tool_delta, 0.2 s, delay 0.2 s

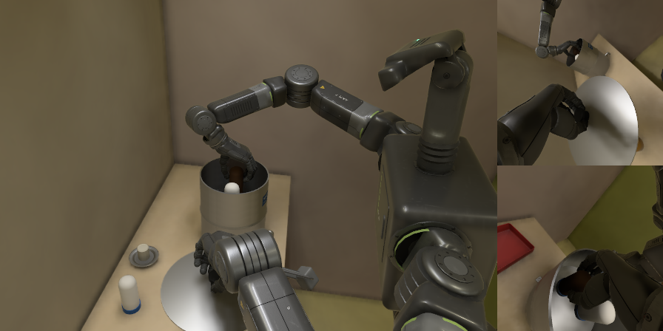R -9 642 956, 0 100 0, 98 0 20, 41, tips 19 19 124, 20 75 125, 3 75 126, -12 69 121, -27 71 110. L -33 547 473, -33 94 9, -2 9 -100, 18, tips 13 -32 124, 21 -64 125, 4 -66 125, -12 -60 122, -28 -63 110. Base. Camera 854, 2 54 84, 100 -4 0

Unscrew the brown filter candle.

R500502500500500564512t496494500i501505500m501505500r500511500l500511500 L500500499500500500485t502489497i500509497m500502499r500500500l500500500 B500500500
